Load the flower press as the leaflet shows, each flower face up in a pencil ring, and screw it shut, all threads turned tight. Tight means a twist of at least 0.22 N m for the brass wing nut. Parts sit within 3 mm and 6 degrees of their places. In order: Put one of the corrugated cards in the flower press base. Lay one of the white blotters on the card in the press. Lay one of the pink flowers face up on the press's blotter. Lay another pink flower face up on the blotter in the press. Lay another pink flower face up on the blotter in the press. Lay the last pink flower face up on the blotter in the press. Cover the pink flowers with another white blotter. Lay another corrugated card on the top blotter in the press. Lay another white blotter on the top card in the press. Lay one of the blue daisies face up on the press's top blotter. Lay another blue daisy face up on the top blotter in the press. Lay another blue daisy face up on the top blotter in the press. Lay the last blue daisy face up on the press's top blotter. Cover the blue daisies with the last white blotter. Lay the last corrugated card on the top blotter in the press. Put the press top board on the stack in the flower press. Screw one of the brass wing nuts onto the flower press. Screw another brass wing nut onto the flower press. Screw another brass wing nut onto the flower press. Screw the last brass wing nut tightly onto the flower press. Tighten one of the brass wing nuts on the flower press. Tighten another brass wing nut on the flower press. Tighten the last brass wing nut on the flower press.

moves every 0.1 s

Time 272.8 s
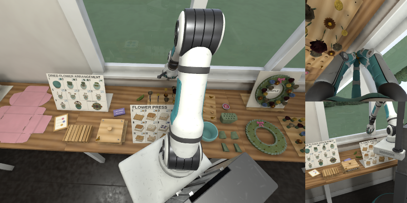C555 R525674425497593537529465589007t500492647i515495646m509513646r495509647l491498647e525545329

R436499492500484500500
R436500489500483500500
R436501487499482500500
R437502485499482500500
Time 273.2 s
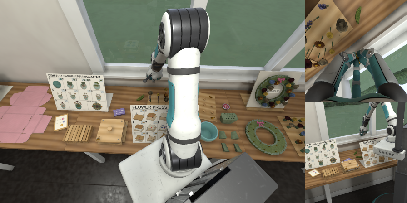C555 R497675421489593535505465594007t500492647i515495646m509513646r495509647l491498647e516545327

R438504482499482499500
R439506479499481499500
R441508476499481498500i488505494
R443510473499480498500
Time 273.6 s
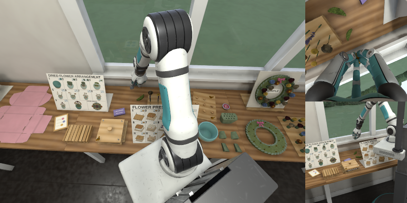C555 R470678411483594530478467592007t500492647i514495646m509513646r495509647l491498647e507546326

R445512469498478497500
R447514466498477496500
R452518462497476495500
R457522458497474494500
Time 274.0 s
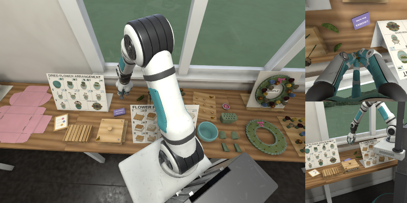C555 R450684398481596521450472582007t500492647i514495646m509513646r495509647l491498647e496548326

R466527454497472493500
R475531451496471491500
R488532453495472490500t500510494i490504494m494490494r507488491l513503492
R498530458495474491500t500509495i492504495m495491495r507489492l511502493
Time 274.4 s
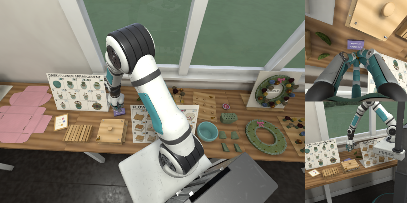C555 R438699376490599508414487550007t500492647i514495646m509513646r495509647l491498647e485553326

R505526464496478492500m495492496r506489493l511502494
R509522469496482493500
R510517476497486494500m495491495
R509512482497490495500t500508496i492503496
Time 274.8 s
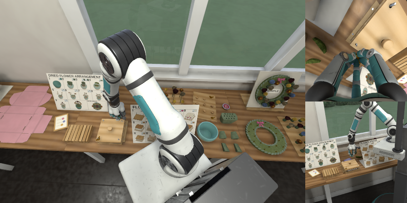C555 R442708363499600501404499527008t500492647i515496646m509513646r495509648l490498647e479557326

R506506490
hold
R502499500500499500500
hold
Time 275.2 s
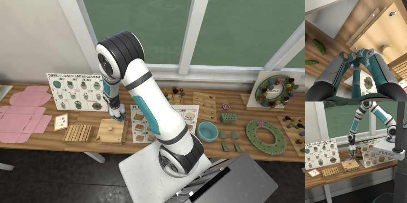C555 R443710362501600500403500524007t500492647i515496646m509513646r495509648l490498647e478558326

R501499500
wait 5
Rm494491495
R502499500
hold
R502499500
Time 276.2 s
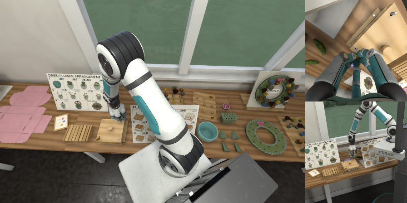C555 R443710362501600500403501524007t500491647i515496646m509513646r495509648l490498647e478558326

hold
hold
R504507500
R506515500500500501500
R505515500
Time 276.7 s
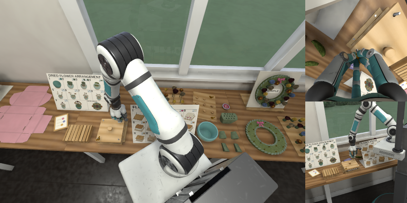C555 R444713362500600500403500524007t500491647i515496646m509513646r495509648l490498647e477560328

R503511500
R502508500
R501507499
hold
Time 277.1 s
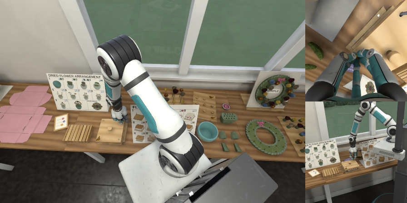C555 R444717362500600500403500524007t500491647i515496646m509513646r495509648l490498647e476563330

R501500500
hold
hold
R502502500t500510495i491504495m494490494r508488492l513503493
